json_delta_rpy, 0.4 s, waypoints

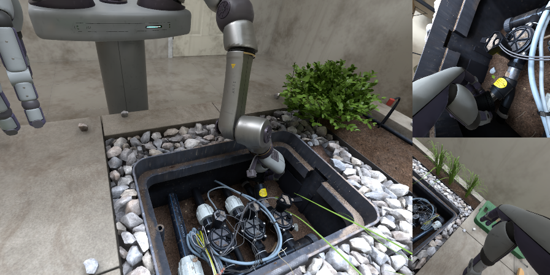R 558 -240 816, 0 0 -100, 100 0 0, 106, tips 16 -12 136, 28 115 137, 6 116 138, -18 116 134. L 568 277 422, -38 7 -92, -50 -85 14, 36, tips 17 -21 137, 25 -74 138, 6 -73 137, -11 -28 71. Camera 875 -184 967, -63 45 -63, 50 86 11

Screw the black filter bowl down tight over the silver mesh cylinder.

{"right": {"position": {"x": 0.2, "y": 0.1, "z": -0.1}}, "left": {"position": {"x": 7.1, "y": -0.1, "z": 0.7}, "rotation": {"roll": -1.0, "pitch": -1.1, "yaw": 1.1}, "grip": 0.20, "thumb": {"thumb_x": 3.5, "thumb_y": -41.5, "thumb_z": -14.3}, "index": {"index_x": -2.0, "index_y": 21.4, "index_z": -7.1}, "middle": {"middle_x": 0.0, "middle_y": 19.0, "middle_z": -8.8}, "ring": {"ring_x": 0.0, "ring_y": 0.0, "ring_z": -0.2}}}
